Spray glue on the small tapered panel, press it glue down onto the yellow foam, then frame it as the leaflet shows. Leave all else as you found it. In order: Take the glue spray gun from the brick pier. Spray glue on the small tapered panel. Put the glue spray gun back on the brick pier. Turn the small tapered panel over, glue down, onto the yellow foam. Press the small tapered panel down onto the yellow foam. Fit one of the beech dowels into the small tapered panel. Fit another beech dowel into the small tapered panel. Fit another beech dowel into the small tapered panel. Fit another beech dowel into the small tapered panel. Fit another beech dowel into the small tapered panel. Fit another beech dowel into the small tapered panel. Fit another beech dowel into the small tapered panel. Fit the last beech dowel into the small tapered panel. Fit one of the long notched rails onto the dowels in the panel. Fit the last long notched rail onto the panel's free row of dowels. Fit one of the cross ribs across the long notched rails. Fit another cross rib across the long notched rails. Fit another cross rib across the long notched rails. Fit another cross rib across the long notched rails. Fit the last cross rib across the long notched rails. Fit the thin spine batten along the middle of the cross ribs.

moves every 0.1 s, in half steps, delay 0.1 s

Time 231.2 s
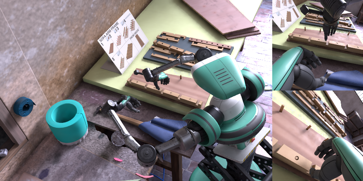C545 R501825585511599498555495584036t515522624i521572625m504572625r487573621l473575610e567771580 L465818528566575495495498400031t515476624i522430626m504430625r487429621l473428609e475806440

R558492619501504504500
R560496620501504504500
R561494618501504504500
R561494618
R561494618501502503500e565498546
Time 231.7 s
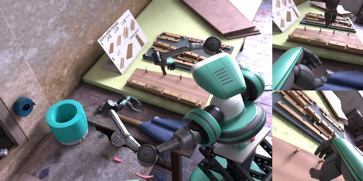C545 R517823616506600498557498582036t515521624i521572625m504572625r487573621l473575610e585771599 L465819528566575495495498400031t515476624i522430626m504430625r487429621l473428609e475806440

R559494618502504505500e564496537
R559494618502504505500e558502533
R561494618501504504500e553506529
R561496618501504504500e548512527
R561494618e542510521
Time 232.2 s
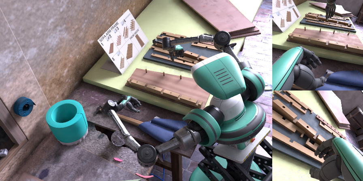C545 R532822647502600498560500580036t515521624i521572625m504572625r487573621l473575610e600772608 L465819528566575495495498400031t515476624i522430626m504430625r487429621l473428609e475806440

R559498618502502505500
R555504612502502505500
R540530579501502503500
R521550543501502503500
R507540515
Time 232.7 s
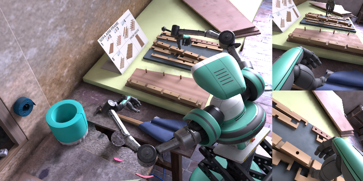C545 R546826672499600498561502579036t515521624i521572625m504572625r487573621l473575610e605778612 L465819528566575495495498400031t515476624i522430626m504430625r487429621l473428609e475806440

hold
hold
R500498500
R500500500
hold
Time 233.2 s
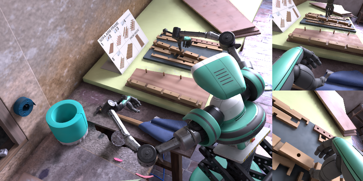C545 R546829674498600499562502579036t515521624i521572625m504572625r487573621l473575610e606779613 L465818528566575495495498400031t515476624i522430626m504430625r487429621l473428609e475806440

hold
R498518499
R498536499e496508501
R498544499
R498534499
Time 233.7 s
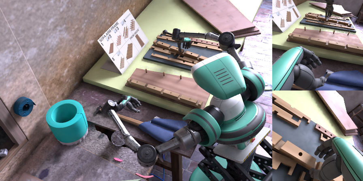C545 R546834674498600499562502579036t515521624i521572625m504572625r487573621l473575610e605780613 L465819528566575495495498400031t515476624i522430626m504430625r487429621l473428609e475806440

R501520498
hold
R500498500
hold
Rt500502500i500498500m500497500r500497500l500498500
Rt500505500i500496500m500495500r500495500l500496500
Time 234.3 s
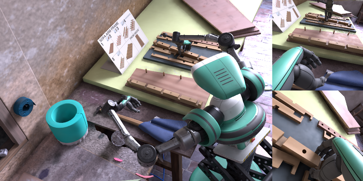C545 R545838674498600499562502579036t515522624i521572625m504572625r487573621l473575610e605781613 L465819528566575495495498400031t515476624i522430626m504430625r487429621l473428609e475806440

Ri500496500m500495500
Rt500504500i500496500m500495500r500495500l500496500
Rt500504500i500501500m500494500r501500500l500495500
Rt500504500i500501500m500500499r500501500l500495500
Rt500501500i500499500m500499499r500499500l500495500
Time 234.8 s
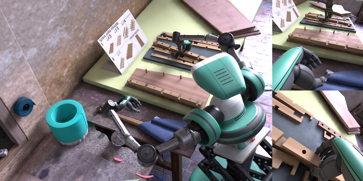C545 R546838674498600499562502579026t515527624i521569625m504566626r488568622l473568610e605781613 L465819528566575495495498400031t515476624i522430626m504430625r487429621l473428609e475806440

Rt501510497i500493499m500496498r500499500
Rt502519494i500488497m500492498r500497499
Rt502526490i499486496m501491497r500496499l500497499
Rt502525491
Rt502525491i499487496
hold
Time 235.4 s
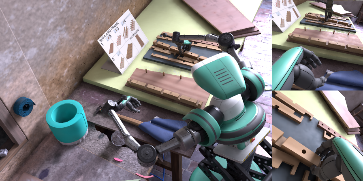C545 R546838674498600499561502579021t515529624i521567625m504565625r487567621l473565609e605781613 L465818528566575495495498400031t515476624i522430626m504430625r487429621l473428609e475806440

hold
R500484500
R500466500
R501446498
R499436491
R486446468501496498500
R471466442501492498500e493474489
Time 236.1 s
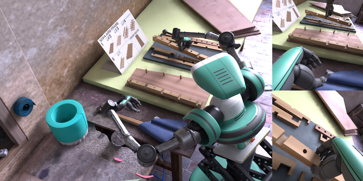C545 R545827673498600499561502579021t516530624i521567625m504565625r487568622l473563609e605777612 L465818528566575495495498400031t515476624i522430626m504430625r487429621l473428609e475806440

R463484424499490497500e492474487
R461492417499490497500
R460496414499490497500
R458496414498488499500
R458496414498488499500
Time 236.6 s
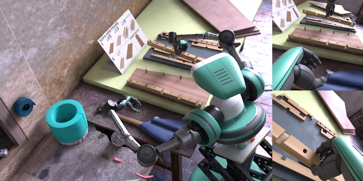C545 R535825652500600499554501584021t516530624i521567625m504565625r487568622l473563609e603773609 L465819528566575495495498400031t515476624i522430626m504430625r487429621l473428609e475806440

R460496414499488497500e474484483
R460496414499488497500t500524491i499486496m500493498r501496499e471482479
R460496414499490497500e469490481
R460498414499490497500e467494480
R460500419498488499500e465494479
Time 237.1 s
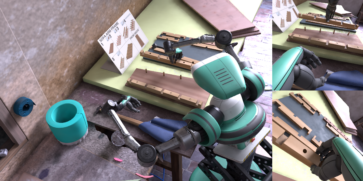C545 R524824630502600499545500589020t516530624i521567625m504562625r488568622l473563609e595770605 L465819528566575495495498400031t515476624i522430626m504430625r487429621l473428609e475806440

R471506437498492499500m501498499r500495498e475498485
R483516458498494499500e478502490
R494512481
R498504495
R500498500
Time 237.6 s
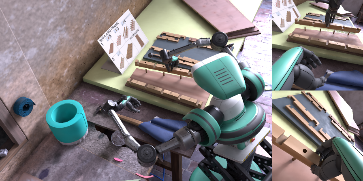C545 R518827618503600498540501592019t516530624i521567625m504562624r488568621l473563609e591770602 L465819528566575495495498400031t515476624i522430626m504430625r487429621l473428609e475806440

hold
hold
R501500498499500497500
R501506498
R501508498499500496500
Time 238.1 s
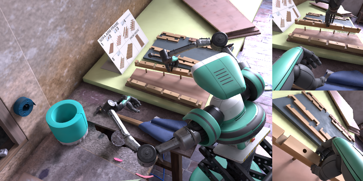C545 R518827618504600497539501592019t516530624i521567625m504562624r488568621l473563609e590770602 L465819528566575495495498400031t515476624i522430626m504430625r487429621l473428609e475806440

R501508498
Rt499523492i500485496
R503500499
hold
hold
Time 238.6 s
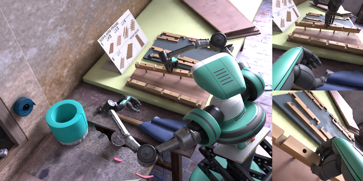C545 R518829618505600497540500592019t515530624i522567625m504562624r488568621l473563609e590771602 L465819528566575495495498400031t515476624i522430626m504430625r487429621l473428609e475806440

hold
R501496498502502501500
hold
Rm500499500
hold
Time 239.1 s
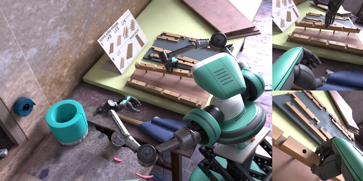C545 R518829618505600498540500592019t515530624i522567625m504562624r488569621l473563609e589771602 L465819528566575495495498400031t515476624i522430626m504430625r487429621l473428609e475806440

hold
R500496500498502499500
R500496500498504499500
R501496498
hold
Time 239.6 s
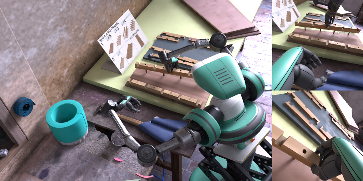C545 R518829618505600497542500591019t515530624i522567625m504562625r488569621l473563609e589771602 L465819528566575495495498400031t515476624i522430626m504430625r487429621l473428609e475806440

hold
hold
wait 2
R500496500503500499500
Ri498484495
hold
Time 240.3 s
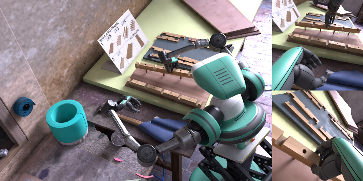C545 R518829618506600498542499591019t515530624i522567625m504562625r488569621l473563609e589771602 L465819528566575495495498400031t515476624i522430626m504430625r487429621l473428609e475806440

hold
hold
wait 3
R501498498500498500500
hold
hold
